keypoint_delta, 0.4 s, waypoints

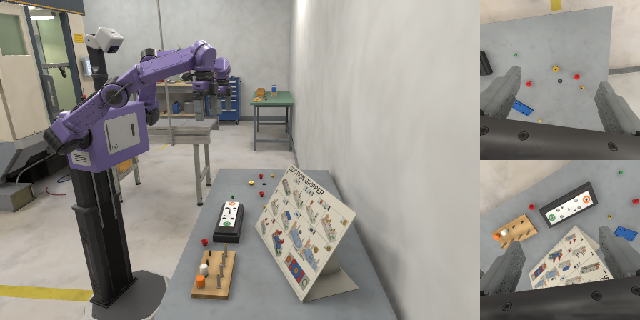R -127 222 1121, 0 100 0, 39 0 92, 94. L -89 289 1572, 0 100 0, 40 0 92, 94. Base. Camera 689, -1 34 94, 100 2 0

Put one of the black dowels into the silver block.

R503500500499501501499501501 L502501500500500500500500500 B607504542
